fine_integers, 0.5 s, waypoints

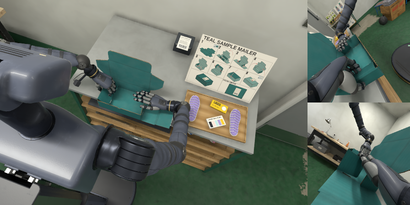R 447 -155 833, -10 62 -78, 0 78 62, 29, tips 53 104 74, 27 143 96, 4 153 102, -18 145 97, -40 122 86. L 435 76 881, 0 2 -100, -1 100 2, 34, tips 15 -22 125, 21 -72 125, 4 -71 125, -13 -72 122, -28 -73 109. Base. Camera -39 -268 1856, 46 7 -88, 32 -94 10
44666,-15542,83266,493,-28768,-10094,2891,5255,10440,7364,2698,14318,9641,415,15344,10216,-1777,14460,9698,-3987,12211,8649,43500,7618,88070,-214,31393,289,3422,1461,-2225,12456,2110,-7151,12544,383,-7143,12520,-1255,-7171,12156,-2792,-7340,10933,0,0,0

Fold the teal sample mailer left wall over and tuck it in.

44506,-15515,82512,313,-28492,-9862,2878,4970,10460,7491,2708,14386,9727,416,15352,10207,-1738,14495,9736,-4091,12243,8502,43639,7577,87565,-213,31378,1359,3171,1522,-2412,12367,2102,-7163,12543,382,-7120,12520,-1252,-7175,12152,-2792,-7355,10933,-1,0,2
